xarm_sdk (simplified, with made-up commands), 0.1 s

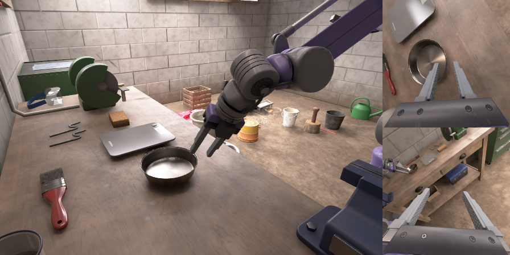R 369 -25 238, 30 81 -50, 74 -53 -42, 80. L 214 637 72, 48 14 -86, -33 -88 -33, 34. Camera -195 920 363, 77 -48 -42, -53 -85 -1
right.set_servo_cartesian([369.5, -24.7, 238.3, -140.4, -49.4, 21.9])
right.set_gripper_position(850)
left.set_servo_cartesian([213.8, 636.7, 71.9, -159.0, -22.4, -29.0])
left.set_gripper_position(361)

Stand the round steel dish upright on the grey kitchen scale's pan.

right.set_servo_cartesian([369.8, -24.2, 238.3, -140.4, -49.4, 21.9])
left.set_servo_cartesian([229.7, 641.6, 43.9, -159.1, -22.4, -28.9])
